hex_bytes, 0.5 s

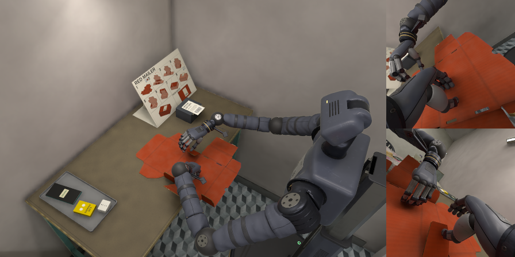R -2 1136 924, -47 82 -33, -66 -58 -48, 47, tips 15 16 124, 21 78 126, 4 78 125, -12 78 122, -27 80 109. L 30 1182 773, -1 100 0, -48 -1 -88, 27, tips 16 -24 124, 21 -65 124, 4 -68 125, -12 -71 122, -27 -73 109. Base. Camera 2019, 2 73 69, 100 -2 0

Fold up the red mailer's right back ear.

86E7D35BD80F81280386A800800800800800800800800800800800800800800800800800800800800800B1C7F38198017FF7F48048007EF7FB800800800800800800800800800
